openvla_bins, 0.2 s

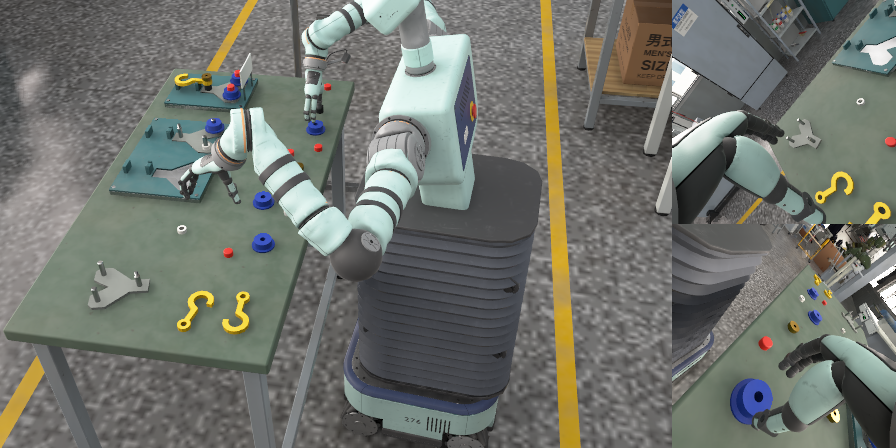R -57 -307 2106, 2 75 66, -27 64 -72, 54, tips 13 6 105, 17 72 106, 3 73 105. L -239 -55 1481, 2 75 66, 96 16 -21, 81, tips 13 10 103, 18 -89 104, 3 -89 105. Base. Camera 2022, -2 -75 -66

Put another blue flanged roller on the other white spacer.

128 138 137 128 128 128 172 128 128 128 128 128 128 128 128 128 128 128 128 128 128 128 255 128 128 128 128 128 128 128 128 128 128 128 128
